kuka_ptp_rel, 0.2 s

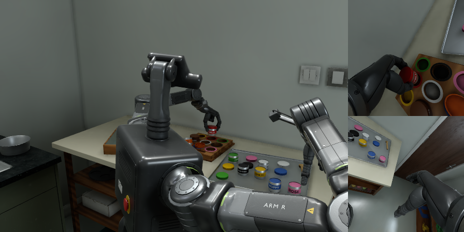R joints 118 60 -80 124 -90 82 -134, 416 -186 231, 0 0 -100, 94 34 0, 96, tips 15 -12 123, 21 106 124, 4 106 125, -13 107 122, -28 104 102. L joints 109 75 -105 57 106 -55 -21, 529 634 82, 1 0 -100, -100 -2 -1, 38, tips 16 -21 124, 24 -74 125, 7 -73 125, -10 -43 56, -22 -42 51. Torso joints 237. Base. Camera -221 -781 646, 34 89 -29, 93 -36 -1

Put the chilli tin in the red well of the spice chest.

L: PTP_REL {A1 -0.23, A2 0.14, A3 -0.03, A4 0.17, A5 0.07, A6 0.27, A7 -0.03}
L: GRIP(23.0)
